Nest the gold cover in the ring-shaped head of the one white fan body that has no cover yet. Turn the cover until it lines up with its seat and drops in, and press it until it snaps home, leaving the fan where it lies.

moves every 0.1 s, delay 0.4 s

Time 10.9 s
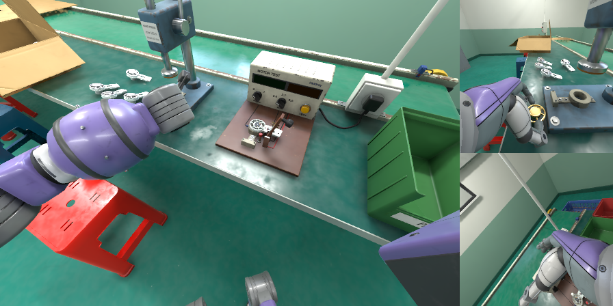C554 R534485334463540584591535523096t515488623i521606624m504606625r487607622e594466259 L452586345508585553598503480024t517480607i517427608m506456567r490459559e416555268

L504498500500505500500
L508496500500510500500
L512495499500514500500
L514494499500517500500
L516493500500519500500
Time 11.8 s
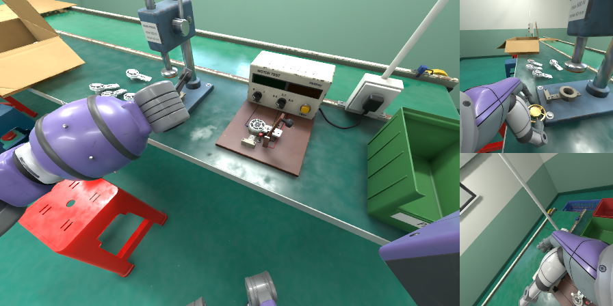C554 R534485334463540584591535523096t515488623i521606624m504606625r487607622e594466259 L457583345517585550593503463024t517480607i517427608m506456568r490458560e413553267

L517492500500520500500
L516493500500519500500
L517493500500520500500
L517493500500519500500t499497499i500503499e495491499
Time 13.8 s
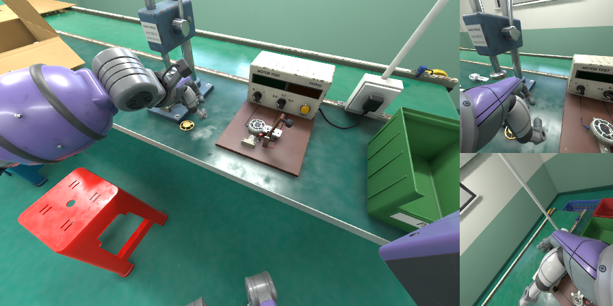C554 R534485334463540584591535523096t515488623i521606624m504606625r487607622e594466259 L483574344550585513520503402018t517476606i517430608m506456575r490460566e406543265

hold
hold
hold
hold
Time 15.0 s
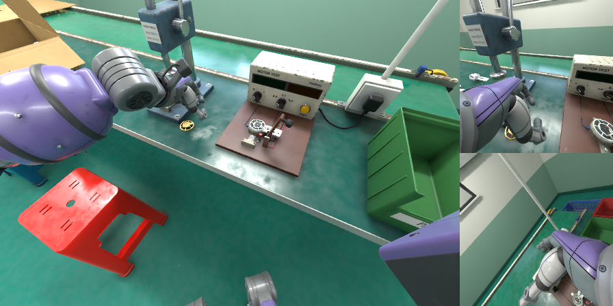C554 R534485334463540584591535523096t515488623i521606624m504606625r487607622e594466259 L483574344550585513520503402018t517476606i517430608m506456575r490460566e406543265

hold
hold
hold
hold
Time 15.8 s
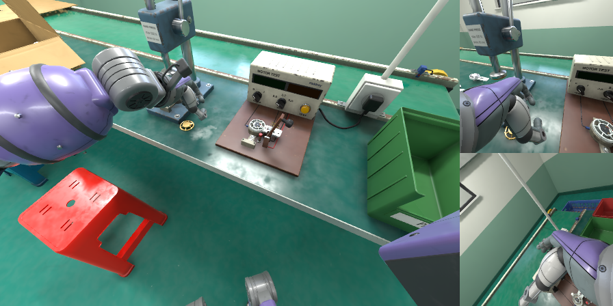C554 R534485334463540584591535523096t515488623i521606624m504606625r487607622e594466259 L483574344550585513520503402018t517476606i517430608m506456575r490460566e406543265

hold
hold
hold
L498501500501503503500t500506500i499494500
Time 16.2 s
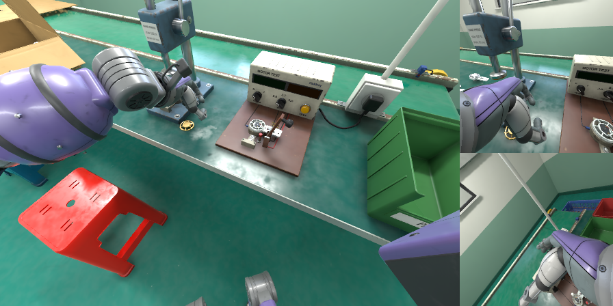C554 R534485334463540584591535523096t515488623i521606624m504606625r487607622e594466259 L483574344550585513520503402018t517476606i517430608m506456575r490460566e406543265

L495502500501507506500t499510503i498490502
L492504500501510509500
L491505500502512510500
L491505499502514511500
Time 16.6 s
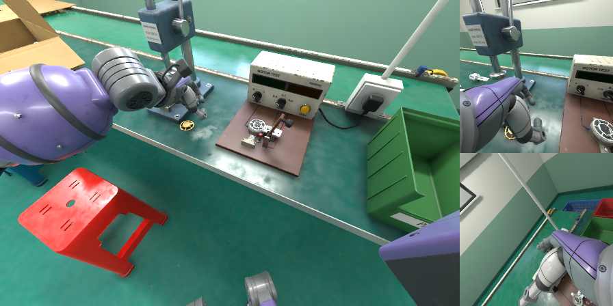C554 R534485334463540584591535523096t515488623i521606624m504606625r487607622e594466259 L483574344550585513520503402018t517476606i517430608m506456575r490460566e406543265

L491505499502514511500
L490505499502514512500
L490506499502514512500
L491506499502514512500
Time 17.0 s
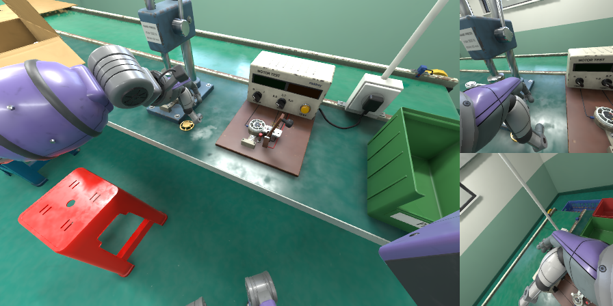C554 R534485334463540584591535523096t515488623i521606624m504606625r487607622e594466259 L480575343542590509507507400032t516486609i515420610m506456575r490460566e405541264

L491506499502514512500
L491506499502514512500e499490501
L490506499502513512500
L490505499502513512500
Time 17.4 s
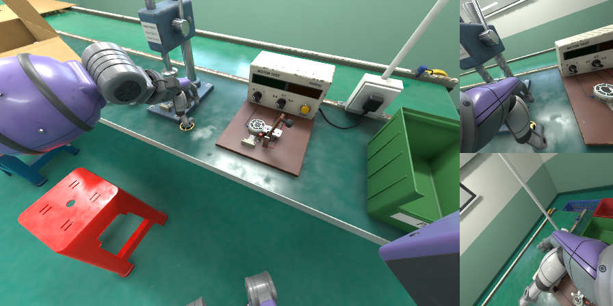C554 R534485334463540584591535523096t515488623i521606624m504606625r487607622e594466259 L476578343528596505485509402033t516486609i515420610m506456575r490460566e404538264

L491505498502513511500
L493504499501510509500
L495504499501508507500
L497503499
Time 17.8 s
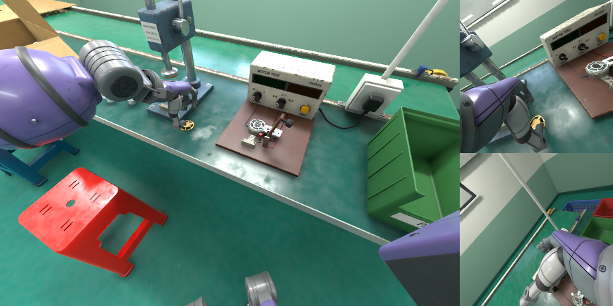C554 R534485334463540584591535523096t515488623i521606624m504606625r487607622e594466259 L471580342512599504465508407033t516486609i515420610m506456575r490460566e403534265

L499501500500502501500
L500500500
L500500500
hold
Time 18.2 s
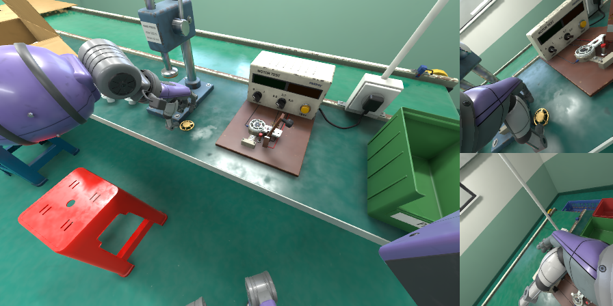C554 R534485334463540584591535523096t515488623i521606624m504606625r487607622e594466259 L468582342499600505450504414033t516486609i515420610m506456575r490460566e404532265

hold
hold
L500506503
L499512506
L499516507
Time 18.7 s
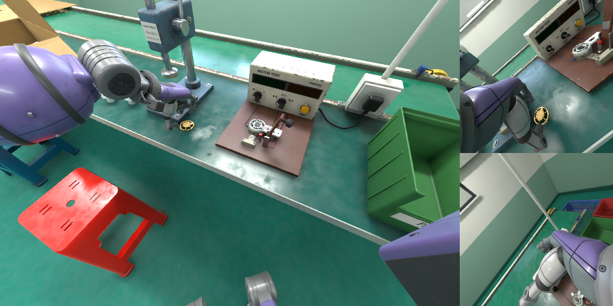C554 R534485334463540584591535523096t515488623i521606624m504606625r487607622e594466259 L467583342498600506448504415033t516486609i515420610m506456575r490460566e403533265

L499517507
L500516506
L500513504
L499509502e501502500
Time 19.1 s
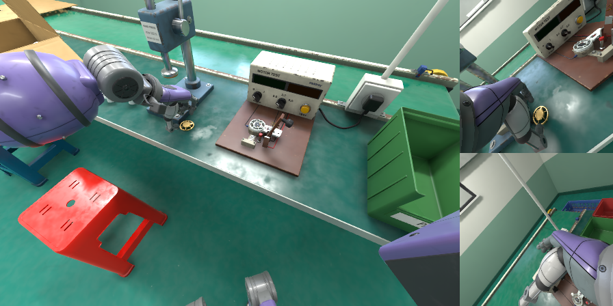C554 R534485334463540584591535523096t515488623i521606624m504606625r487607622e594466259 L467586343498600505448504415033t516486609i515420610m506456575r490460566e404534265

L500508500e501499501
hold
hold
Lt501495498i501505498
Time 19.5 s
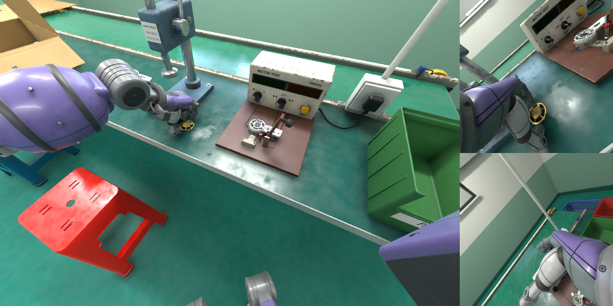C554 R534485334463540584591535523096t515488623i521606624m504606625r487607622e594466259 L467592345498600505448503415033t516486609i515420610m506456575r490460566e406537266

hold
L500504500
Lt501495500i500505500
Li501505500
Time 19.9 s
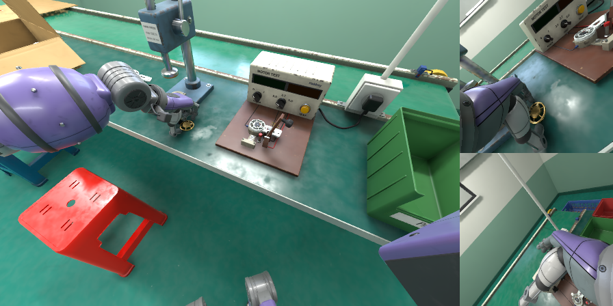C554 R534485334463540584591535523096t515488623i521606624m504606625r487607622e594466260 L467592346498600505448503414032t515486608i515420609m506456575r490460566e406537267

Lt500499500i500502499m500500499
Lt501497500i501503499m500500497r500500497
hold
L500500500t501496500i501504499m500500497r500500497
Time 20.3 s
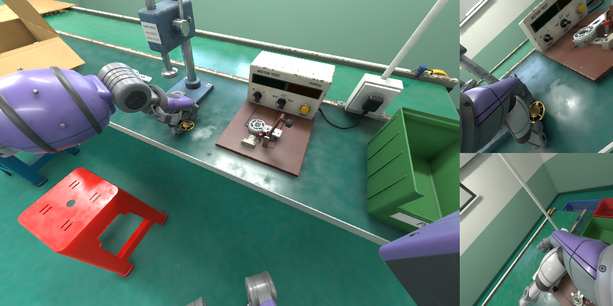C554 R534485334463540584591535523096t515488623i521606624m504606625r487607622e594466260 L467593346498600505448504415025t516481606i516426608m506456575r490460566e406537267

L500497500i500504499m500500497r500500497
L500493500m500500497
L500487500i500503499m500500497r500500497
L500484500t500498499i500502499m500500497r500499498
L500483500
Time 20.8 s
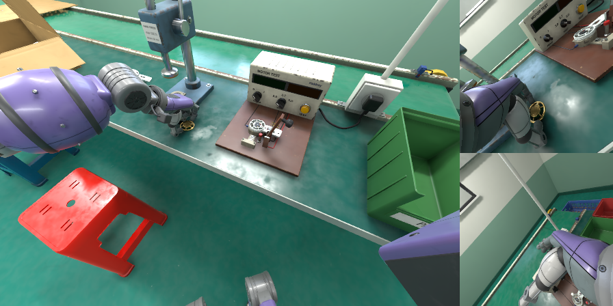C554 R534485334463540584591535523096t515488623i521606624m504606625r487607622e594466260 L467593346498600505448504414024t516480606i517426607m506456571r490460563e406537267

L500487500m501500500r500499501
Lt500499500m500500501
L500499500
hold
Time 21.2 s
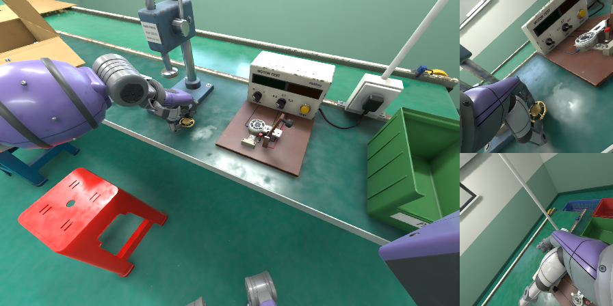C554 R534485334463540584591535523096t515488623i521606624m504606625r487607622e594466259 L467588345498600506448504415024t516480606i516426608m506456567r490459559e406535266

hold
L508498499500505500500
L517497499500510499500
L526495499501515499500
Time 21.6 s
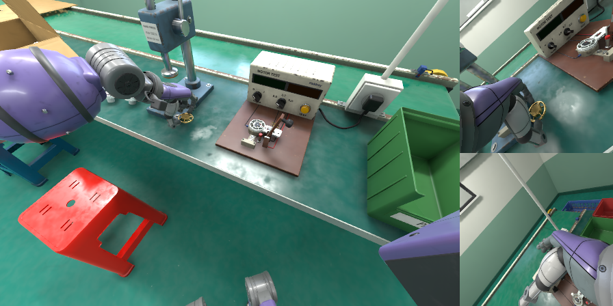C554 R534485334463540584591535523096t515488623i521606624m504606625r487607622e594466259 L467585345498600506448504415023t516480606i516426607m506456567r490458560e405533266

L531494498501518498500
L533494498500519498500
L534494498500519498500
L534494498500519498500
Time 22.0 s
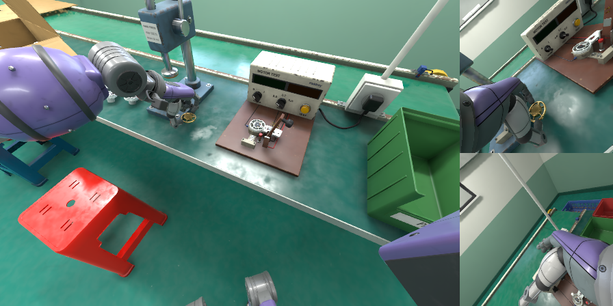C554 R534485334463540584591535523096t515488623i521606624m504606625r487607622e594466259 L470584345499600506443504418024t516480606i516426607m506456568r490458560e407533268

L534494498501520498500e522502514
L534494498501520498500e524502514
L534493498500520498500e527503513
L534494498500519498500t500497499i501503499e530504513
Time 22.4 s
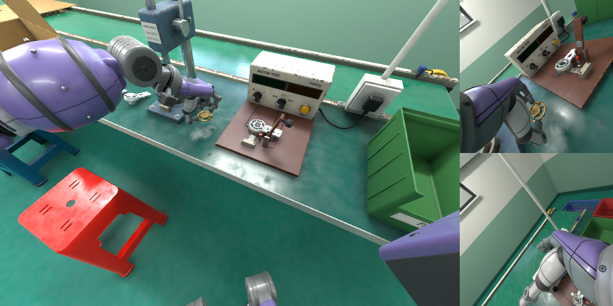C554 R534485334463540584591535523096t515488623i521606624m504606625r487607622e594466259 L483582344503600506423506436024t516480606i516426607m506456568r490458560e413535272

L534495498500519498500t500498500e532504512
L530498498501516498500e529503511
L526500498501513498500t500497499i500504499
L519503499500508499500m500500499r500500499
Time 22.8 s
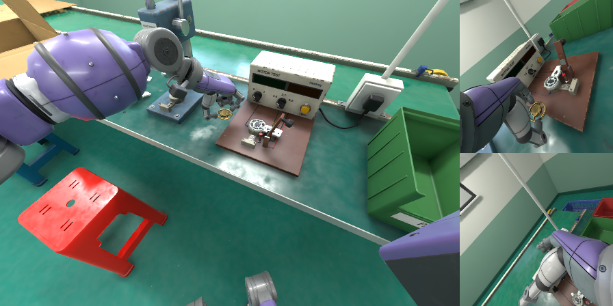C554 R534485334463540584591535523096t515488623i521606624m504606625r487607622e594465259 L498579343507600505409509460024t516480606i516426607m506456568r490458560e423536278

L513505499t500498500i500503500
L507505500500501500500t500498500m501500500r500501500
L503503500m500500501r500500501
hold
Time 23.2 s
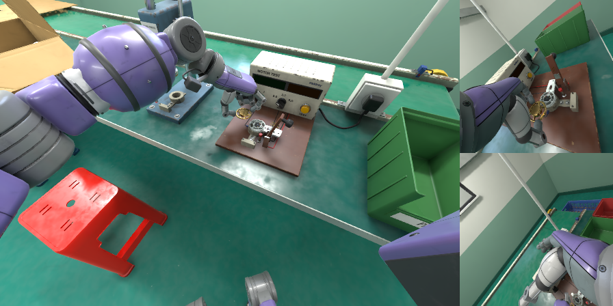C554 R534485334463540584591535523096t515488623i521606624m504606625r487607622e594466259 L511578343511599504402511483024t516480606i517426607m506456568r490458560e435537282

hold
L500500500
hold
hold
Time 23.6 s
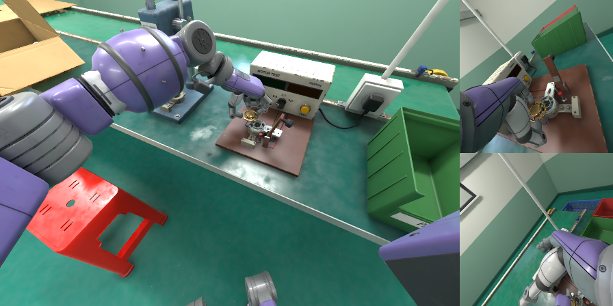C554 R534485334463540584591535523096t515488623i521606624m504606625r487607622e594466259 L514580342511599503402512487023t516479606i516426608m507456567r490459560e439538283

L505501496
L510502491501500499500
L512503489
L510504490500500499500
L507505494
L503506498500500499500
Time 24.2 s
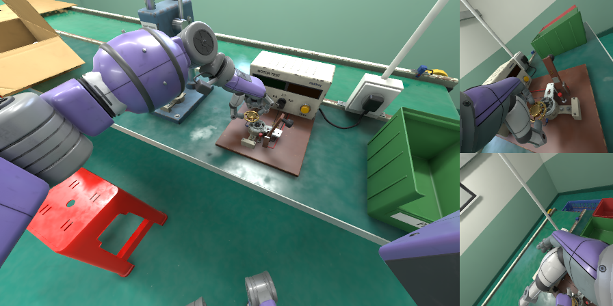C554 R534485334463540584591535523096t515488623i521606624m504606625r487607622e594466259 L516580341511599503402512486023t516479606i516426608m506456568r490458560e439539283

L500506500
L500504500
L500502500
Lt500499500i501502499
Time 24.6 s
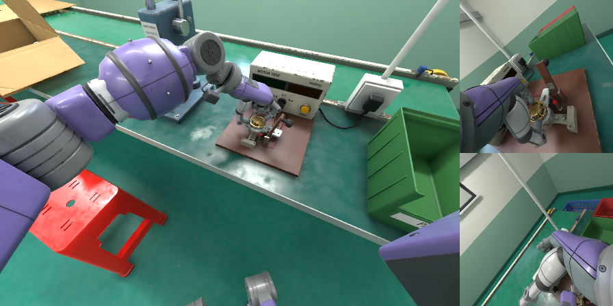C554 R534485334463540584591535523096t515488623i521606624m504606625r487607622e594466259 L520582338513599504402513486023t516479606i516426608m506456568r490458560e439540283

Li500501500
Lt500501500i500499500
Lt500502500
Lt499503501i500498500
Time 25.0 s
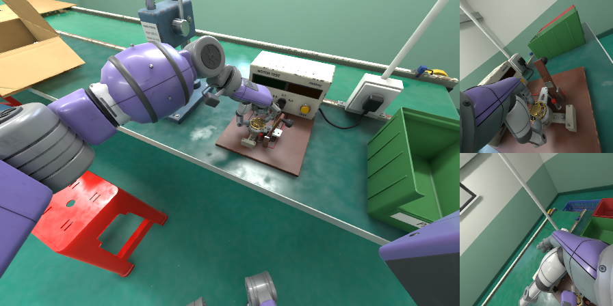C554 R534485334463540584591535523096t515488623i521606624m504606625r487607622e594466259 L520583338513599504402514487023t516479606i516426608m506456568r490458560e439541283

Lt500503501i500497500
Lt500504501i499495500
Lt500503501i499497500m500500503r500501503
Lm500500505r500501504
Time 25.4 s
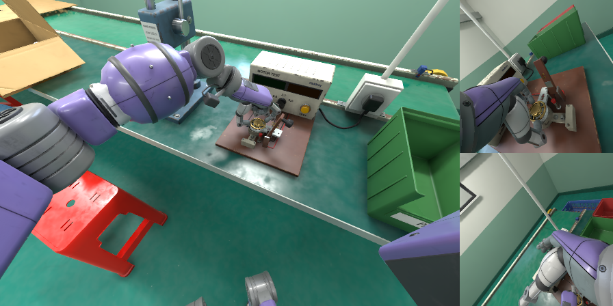C554 R534485334463540584591535523096t515488623i521606624m504606625r487607622e594466259 L520583338513599504402514487025t516480606i516425608m506456568r490458560e439541283

Lm500500505r500501504
hold
L500496500r500500502
L500493500m500500501
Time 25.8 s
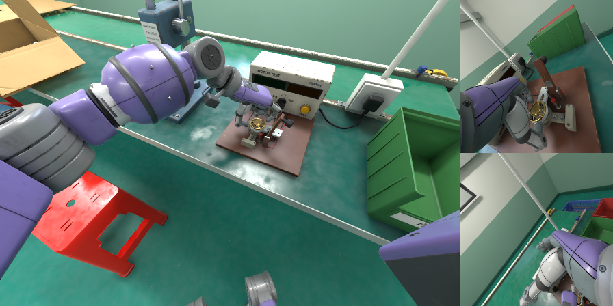C554 R534485334463540584591535523096t515488623i521606624m504606625r487607622e594466259 L520583338513599504402514487031t516484607i516421608m506456570r490459562e439542283

L500491500
L500492500
L500495500
L500498500
